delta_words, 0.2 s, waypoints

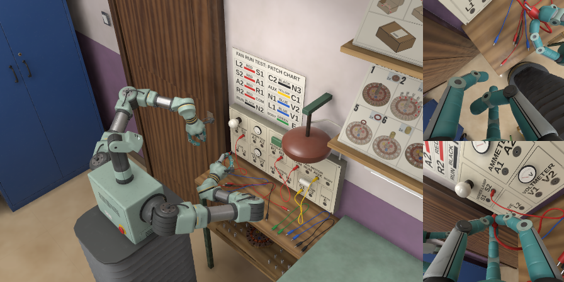R -18 1351 1541, 42 -4 91, 2 100 4, 6, tips 0 -8 146, 10 6 146, -10 7 147. L -141 1317 1619, 23 97 7, 57 -7 -82, 29, tips 0 -28 102, 17 -9 146, -17 -10 146. Base. Camera 1551, -4 63 78, 100 7 0

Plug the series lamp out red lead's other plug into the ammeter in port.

R right 54 up 19 away 3 tipnear 3 cw 19 tipleft 2 open 13t500522486i473485479m528483477 L left 20 down 3 tipnear 3 ccw 22 tipleft 5 open 1t500500500i500500500m500500500 B500500500
